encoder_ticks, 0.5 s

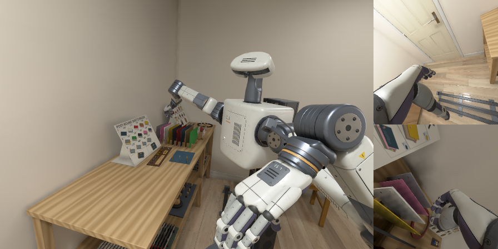R joints 120 48 100 69 103 34 68, 190 -926 242, -37 -44 -82, 77 -64 -1, 13, tips 15 33 124, 23 61 125, 6 61 125, -10 40 66, -21 39 60. L joints -3 67 46 123 77 -103 16, 388 464 333, 0 0 -100, -100 0 0, 96, tips 15 12 123, 21 -106 124, 4 -106 125, -13 -107 122, -28 -104 102. Torso joints 690. Base. Camera 592 676 590, -32 -91 -25, -95 32 5
3417,2594,3180,2830,3224,2433,2819,13,15,33,124,23,61,125,6,61,125,-10,40,66,-21,39,60,2017,2812,2574,3444,2928,879,2225,96,15,12,123,21,-106,124,4,-106,125,-13,-107,122,-28,-104,102,690,0,0,2048

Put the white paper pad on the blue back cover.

3405,2608,3211,2830,3259,2415,2780,13,15,33,124,24,61,125,6,61,125,-10,39,66,-21,39,60,2017,2812,2574,3445,2928,879,2226,96,15,12,123,21,-106,124,4,-106,125,-13,-107,122,-28,-104,102,690,0,0,2048
